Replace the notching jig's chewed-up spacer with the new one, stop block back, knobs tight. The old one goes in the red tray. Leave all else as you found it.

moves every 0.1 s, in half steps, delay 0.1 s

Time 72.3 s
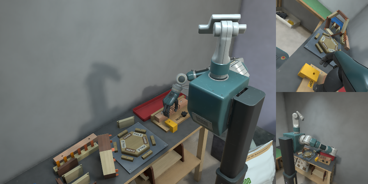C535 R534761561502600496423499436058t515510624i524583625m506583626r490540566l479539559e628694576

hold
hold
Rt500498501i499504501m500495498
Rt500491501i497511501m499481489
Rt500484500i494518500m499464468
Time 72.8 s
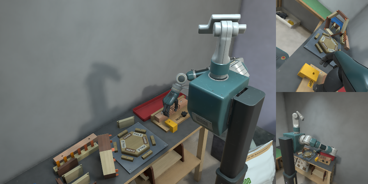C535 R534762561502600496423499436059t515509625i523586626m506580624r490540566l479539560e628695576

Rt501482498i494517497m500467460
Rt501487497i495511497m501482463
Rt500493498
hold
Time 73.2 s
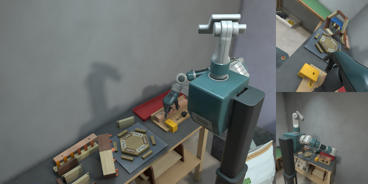C535 R534762561502600496423499436070t515489623i516605624m506544577r490540566l479539560e628695576

Rm500500497
Rm500500499
R504498502t500509502i499490502
R513500518500502503500t500515502i499484501
R525504536498502504500t501515499i500483496
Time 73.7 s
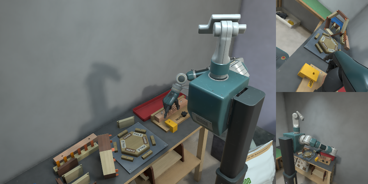C535 R534761562502600496423499436064t515492624i515600625m506543574r490540566l479539560e629694576

R534506549499502506500t500512495i500487490e526482495
R539508556499500506500t500510488i501488483e526482495
R540508560498500507500t501511484i501491487e524486495
R542508563496502505500t500506490i500497493
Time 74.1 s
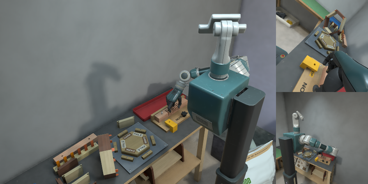C535 R541763573498600495423495437036t515510616i516579611m506543574r490540566l479539560e634691575

R544506565496502505500t500505493i500499499
R544508565498502507500t499503498i500498499m500500499
R542508563498500507500t500500499i500499500m501500500
R542508563499500506500t500501499m501500500
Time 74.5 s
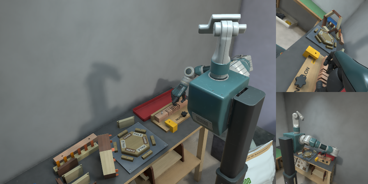C535 R551765588492599492422489438028t515517607i516576607m506544574r490540566l479539560e637690574

R542508563498502504500t501501499m500500501
R541508562498502504500m499500500
R538506557499502506500
R534506549499500506500
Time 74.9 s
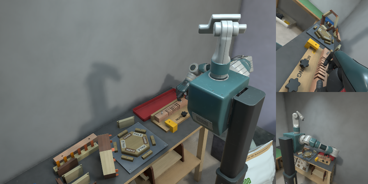C535 R559766600489599491422485439027t516518606i516576608m506543574r490540566l479539560e637691574

R528504541498500504500e485504506
R521504532
R512500516500500500500
R504500502
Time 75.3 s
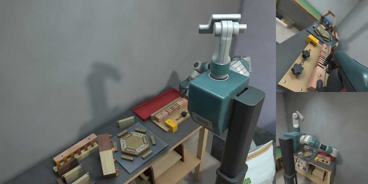C535 R564767609486598489423482439027t516518606i516576608m506543574r490540566l479539560e635692575

hold
hold
Ri504493504m500496502r500497504l501498503
Rm500500507r499501509l500501508
Ri504493503m499504510r499502509l499501508
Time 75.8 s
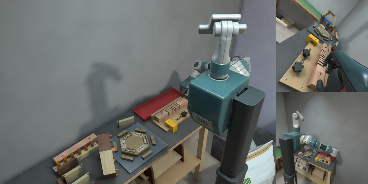C535 R564767609486598489423482439024t516518606i519571611m506541577r490539570l479538563e635692575

Ri502511503m499504510r499503510l498502508
Ri502515503m500505510r499504510l498503508
Ri502515503m500506510r499505510l499504508
Ri502516501m500507510r500506510l499505508
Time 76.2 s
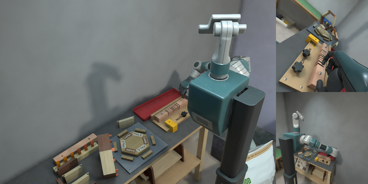C535 R564767609486598489423482439033t516518606i522584615m505548591r488544583l477542574e635692575

Ri501516500m500508509r500507509l500506508
Ri501516499m500509509r500508509l500506507
Ri501516497m500510509r500509509l500507507
Ri501516496m500511508r500510508l500508507
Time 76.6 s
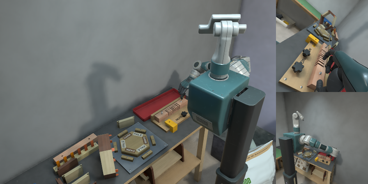C535 R564767609486598489423482439049t516518606i524604614m505559603r489553595l476549584e635692575

Ri501516495m500512507r499511507l499509506
Ri501514495m500513506r499511507l499509506
Ri501510496m500514505r499512506l499510505e498514494
Ri501508497m500514505r499513505l499511504e498526487
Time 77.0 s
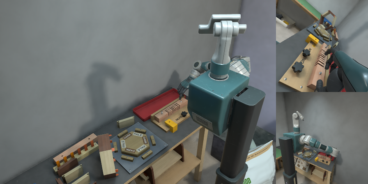C535 R564767609486598489423482439068t516518606i525624608m505577612r487569606l475562593e635692574

Ri501506498m500515503r499514504l498511504e496534485
Ri501505498m499515502r499514503l498512503e495534484
R498498497i500505498m499516501r499515502l498512502e494536485
Ri500505498m500516500r499515501l498512501e492536483
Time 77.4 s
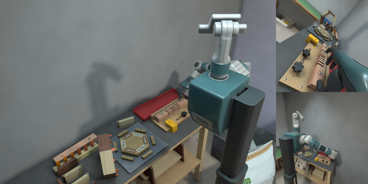C535 R564767609486598489423482439079t516518606i526630606m505594615r486585610l473576596e635699571

Ri500505498m500516499r499515500l498513500e490538483
Ri501505498m500515498r499516498l497513499e488538481
Ri501505497m500512499r500513499l497513498e484538482
Ri501505496m500509500r500509500l498510498e485532484
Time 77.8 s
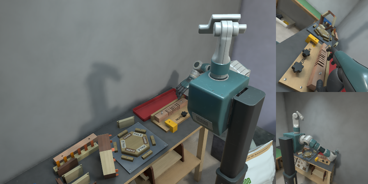C535 R564767609486598489423482439093t516518606i527637603m505614614r485605609l470592596e633707567

Ri500505495m500507500r500506500l498507499
Ri500505496m500506500r499506500l499505500
R499498498m500506500r499506500l499505500
Rm500506500r500505500l499505500
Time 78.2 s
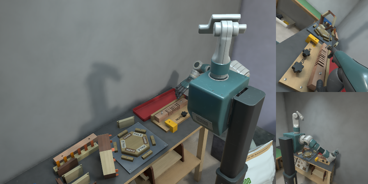C535 R564767609486598489423482439096t516518606i527643597m505623615r485614609l468601595e632709566

Rm500506500r500505500l499505499
R500502497m500506499r500505500l499505499
R502510496m500506499r500505500l499505499
R502518496m500506499r500505499l499504499
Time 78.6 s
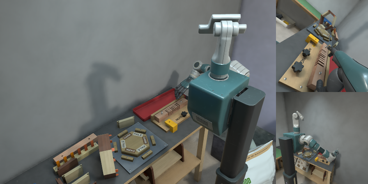C535 R564769609486598489423482439096t516518606i527643597m504632614r485621609l466609594e632709566

R501520494m500505499r499505499l499504499
R500518497m500505498r499505499l499504498
R500518497m500506498r499505499l499504498
R500518497m500505498r500505499l499504498
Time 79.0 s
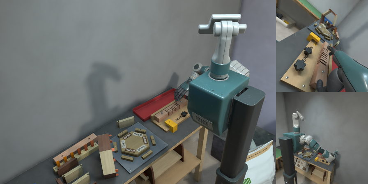C535 R565773609486598489423482439096t516518606i527643597m504638612r484627608l465613592e630711565

R499518496m500505498r500505498l499504498
R500518497m500505497r500505498l499504498
R500518497m500505497r500505497l499504498
R500518497m500505497r500505497l499504497
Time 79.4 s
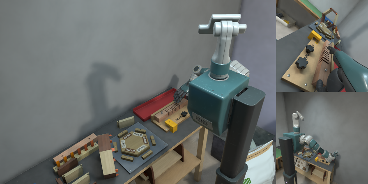C535 R565777609486598489423482439096t516518606i527643597m504645608r484634605l463619589e628712565

R499516496m500504497r499505497l499504496
R499516496m500504497r499504498l499503497
R500516497m500504496r499504498l499502498
R500512497m500504497r500504497
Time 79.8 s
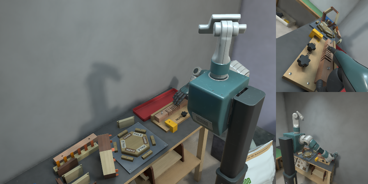C535 R564781609486598489423482439096t516518606i527643597m504650604r483640602l462623585e626714565

R500506497m500503498r500505496
hold
Rr500502498
hold
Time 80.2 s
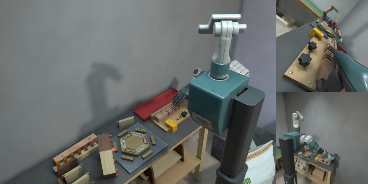C535 R564782609486598489423482439096t516518606i527643597m504653602r482645598l462623585e626714565

R496498495
R488498491
R482500486
R479500486501500502500
R481496484
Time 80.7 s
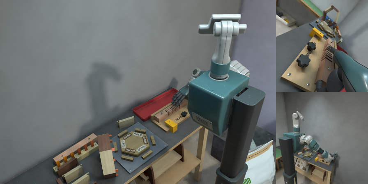C535 R563781608486599490422483440096t517515607i527643597m504653602r482645598l462623585e626714564

R481494484
R484490485
R486484488
R486482488
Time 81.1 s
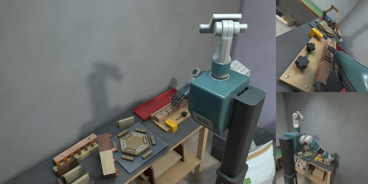C535 R562780607486599490422483440096t518512609i527643597m504653602r482645598l462623585e627714564

R487478490
R487482492500510503500
R485486496498530504500
R484492502498548504500
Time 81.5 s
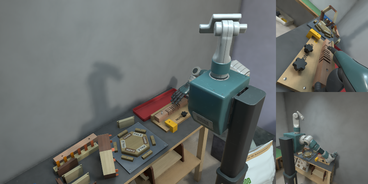C535 R561778608484598491415482450096t518512609i527643597m504653602r482645598l462623585e630714563

R484494505498560507500
R485496506498566507500e550504463
R484496509499568506500
R486496511500570507500
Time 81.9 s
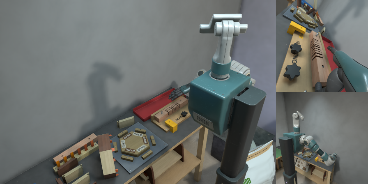C535 R561778611479598498403479487096t516512609i527643597m504653602r482645598l462623585e640714555

R488496511502570506500
R490496510502568506500
R491496512502564506500
R491496512502560506500
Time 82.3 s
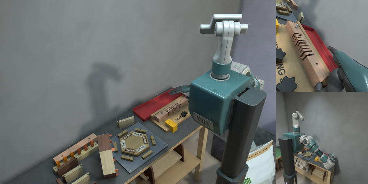C535 R561778614477597509409476532096t515512609i527643597m504653602r483645598l462623585e649712549

R489496508503554508500e506522465
R485496506503550508500e482564433
R477498500505546506500t502505498
R470500493505540506500
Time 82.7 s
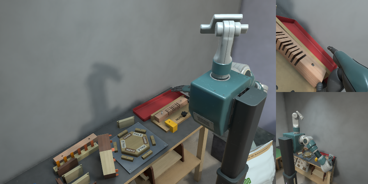C535 R562778616479596517426473561096t512512608i527643597m504653602r483645598l462623585e648722537

R471500494504526505500
hold
hold
hold
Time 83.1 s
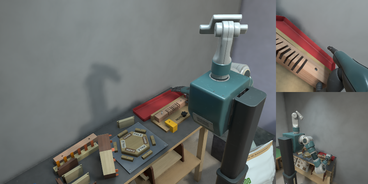C535 R560778614480596520433471569096t516512608i527643597m504653602r483645598l462623585e642729529

R471504494504500502500
R453514480505500504500
R438522471505498506500
R436522471505498506500
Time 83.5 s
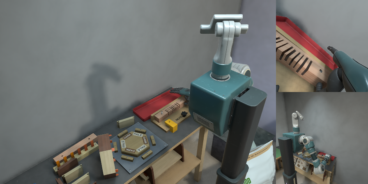C535 R554782609479595522433469568096t514511609i527643597m504653602r483645598l462623585e638733525

R433522470505498506500
R432520469508500507500
R434512465
R434502459505502506500
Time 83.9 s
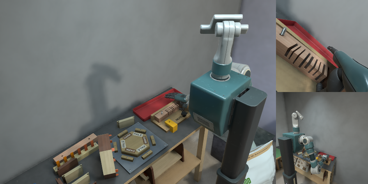C535 R544786601477594525433466567096t512512608i527643597m504653602r483645598l462623585e630739517

R435502456504502505500
R436502455
R442502459502502503500e461514462
R452500466e475508476
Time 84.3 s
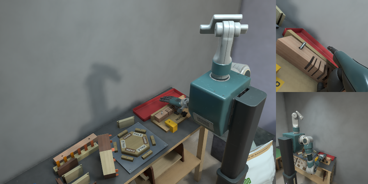C535 R535786592476594526434465567096t512514607i527643597m504653602r483645598l462623585e621742508

R467500480
R481500494
hold
hold
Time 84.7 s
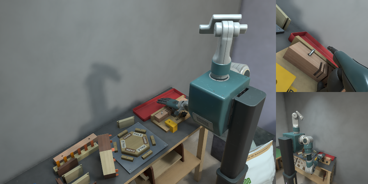C535 R532786590476594526435465567096t512515607i527643597m504653602r483645598l462623585e620743506

R494498505504502505500
R499494508505504506500e510498503
R499488508506504508500
R496482508509502508500e511496502
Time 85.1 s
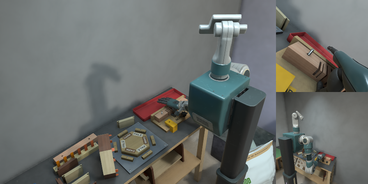C535 R533785590474592528436462567096t515514608i527643597m504653602r483645598l462623585e622742506

R495476506510502510500e508498494
R495472504510502510500e504498492
R495472504510502510500
R494472505510502510500
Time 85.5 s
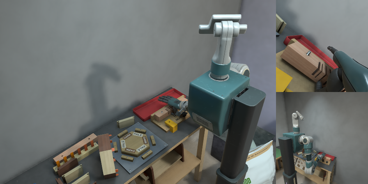C535 R533782591469589534440454565096t516513608i527643597m504653602r483645598l462623585e623742503

R494472505510502510500
R494470505510502510500
R494468505510500510500
R495470506509500508500
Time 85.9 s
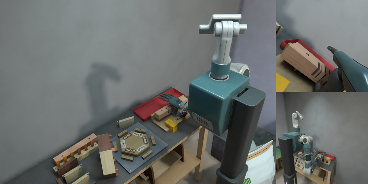C535 R533778591463584540443446562096t516513609i527643597m504653602r483645598l462623585e624742500

R501474512508500507500
R508480517506502505500
R515484524
R519488528502500503500
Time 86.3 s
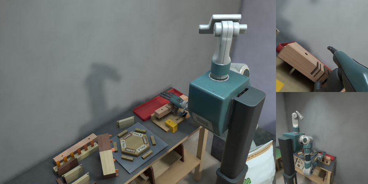C535 R535775592462582543445443561096t520512609i527643597m504653602r483645598l462623585e625741500

R522490533
R521490532504500502500
R514488525
hold
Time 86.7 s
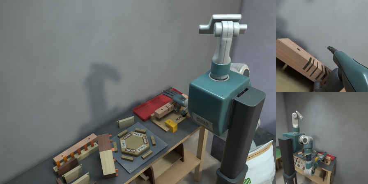C535 R539775596461581543446442560096t521512609i527643597m504653602r483645598l462623585e630740503

R492490506
R484490499
R484490499
R487490502
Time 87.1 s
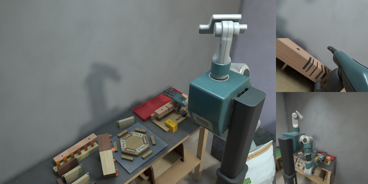C535 R538775595461581544446442560096t517513608i527643597m504653602r483645598l462623585e628740502

hold
hold
Ri499494507m500495505r501494507l502497504
Ri497492509m500487513r503486513l504496505
Ri497493507m499485514r503486513l506497504
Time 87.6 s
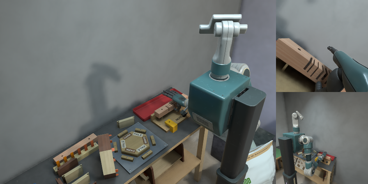C535 R538775595461581544445442560096t516513608i526641601m504650605r483642601l463622587e628740502

Ri497486512m499484512r502485512l503496505
Ri498485511m499483511r501484510l502496505
Ri499485510m500483509r501483509l501494506
Ri499484509m500485507l502492507
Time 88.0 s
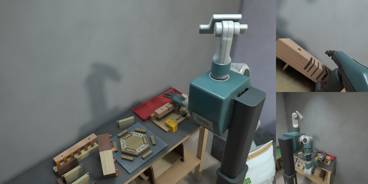C535 R538775595461581543445442560096t516513608i522621617m503626624r486618619l467615594e628740502

Ri499483507m500490504r501491503l503491507
Ri499486505m500492502r501493502l503491506
Ri499491503m500494501r500494501l503491506
Ri500491502m500495500r500494501l502491505
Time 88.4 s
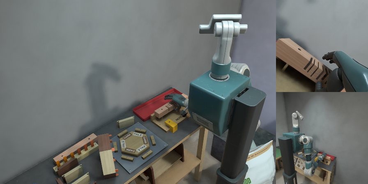C535 R538775595461581543445442560081t516513608i521604624m504615628r487608622l470605602e628740502

Ri500492501m500495500r500495500
Ri500495500m500500498l501495502
Ri500487501m500490501r500488501l499493503
Ri501482501m500481502r500484502l499493503
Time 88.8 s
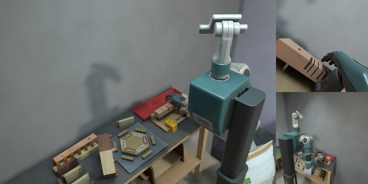C535 R538775595461581543445442560075t516513608i521595625m504610627r487602622l472596606e628740502

Ri502485501m499481502r500485501l500492502
Ri501487501m499481500r500490499l501496501
Ri500489500m500481498r500493498
Ri499488500m500482497r500494498l501498500
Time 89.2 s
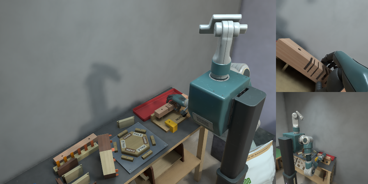C535 R538775595461581543445442560050t516513608i523574627m503582629r487583623l472589609e628740502

Ri499487499m501484497
Ri499487498m501486498
Ri499486498m501487498l500499500
Ri499488498m500487497
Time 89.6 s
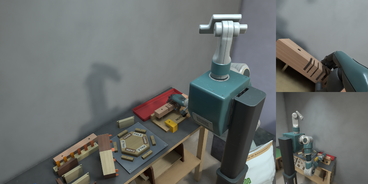C535 R538774595461581544445442560042t516511609i522570627m504566627r487579622l473586609e628740502

Rm500486496
Ri500490498m500488496
R494494502
R496490498
R500484493502500499500
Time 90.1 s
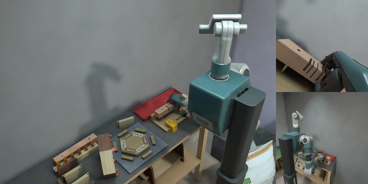C535 R538774595461581544445441560041t516511609i523569627m503564627r487579622l473585609e628740502

R501472494
R501462494
R500456497
R500458497
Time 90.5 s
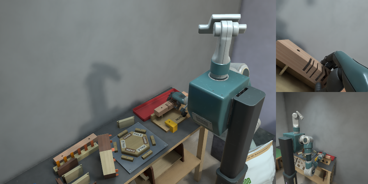C535 R538766594461581544445441559041t517511609i523569627m503564627r487579622l473585609e630740502

R500472497
hold
hold
hold
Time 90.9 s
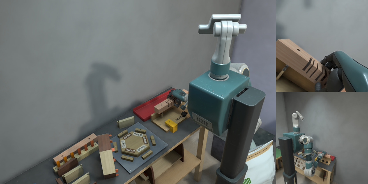C535 R538764594461581544445441559041t517511609i523569627m503564627r487579622l473585609e630739502

hold
R486494515498500497500
R474492535492498493500
R462492549486500488500
R458496554481502484500
